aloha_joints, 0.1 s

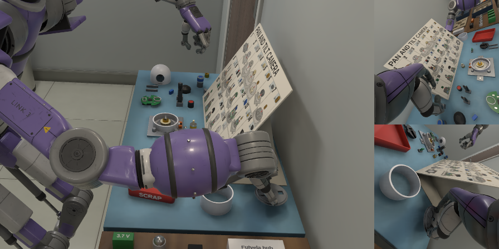R joints 93 24 -46 53 88 -69 -102, 689 -120 52, 49 11 -86, -23 97 -1, 35, tips 15 13 124, 15 80 125, 6 45 65, -10 42 58. L joints 135 93 -100 117 99 -58 -13, 443 344 158, 0 0 -100, -82 58 0, 13, tips 17 -27 107, 17 -67 108, 7 -43 74, -10 -40 66. Torso joints 353. Base. Camera 581 -783 633, -11 83 -55, 99 16 6
[2.360, 1.628, -1.738, 2.044, 1.729, -1.004, -0.235, 0.13, 0.017, -0.027, 0.107, 0.017, -0.067, 0.108, 0.007, -0.043, 0.074, -0.010, -0.040, 0.066, 1.626, 0.418, -0.797, 0.933, 1.534, -1.212, -1.779, 0.36, 0.015, 0.013, 0.124, 0.015, 0.080, 0.125, 0.006, 0.045, 0.065, -0.010, 0.042, 0.058, 0.353, 0.000, 0.000, 0.000]

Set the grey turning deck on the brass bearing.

[2.363, 1.629, -1.734, 2.046, 1.730, -1.010, -0.233, 0.13, 0.017, -0.027, 0.107, 0.017, -0.067, 0.108, 0.007, -0.044, 0.073, -0.010, -0.040, 0.065, 1.542, 0.570, -0.793, 1.259, 1.534, -1.214, -1.591, 0.21, 0.016, 0.033, 0.121, 0.017, 0.060, 0.122, 0.007, 0.045, 0.064, -0.010, 0.042, 0.057, 0.351, 0.000, 0.000, 0.000]
